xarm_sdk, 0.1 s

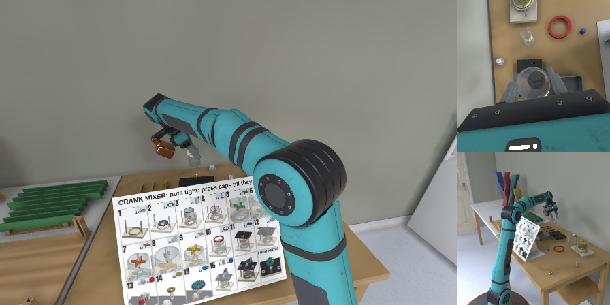R 661 438 1002, 20 -47 -86, -92 -38 0, 51. Base. Camera -67 252 1393, 88 6 -47, 7 -100 -1
arm.set_servo_cartesian([660.5, 437.8, 1002.2, -179.8, -30.3, -67.6])
arm.set_gripper_position(394)
base.move(0.0, 0.0, 0.0)

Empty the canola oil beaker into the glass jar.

arm.set_servo_cartesian([604.9, 490.2, 989.3, -179.9, -29.9, -55.6])
arm.set_gripper_position(319)
base.move(0.0, -0.1, 0.0)
